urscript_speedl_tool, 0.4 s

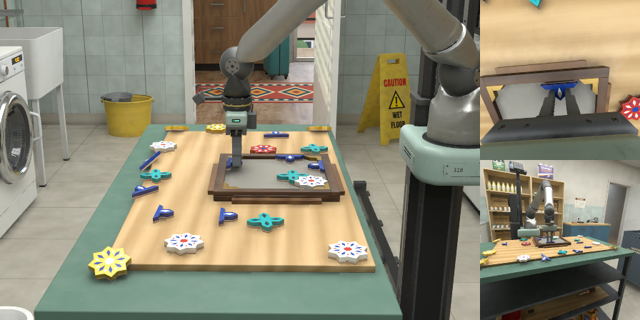R -10 478 1470, -1 100 -2, 3 2 100, 19. Camera 529, 0 31 95, 100 1 0

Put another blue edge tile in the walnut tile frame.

speedl(in_tool([-0.001, 0.000, 0.016, 0.00, 0.00, 0.00]), a=5)
rq_move(255)
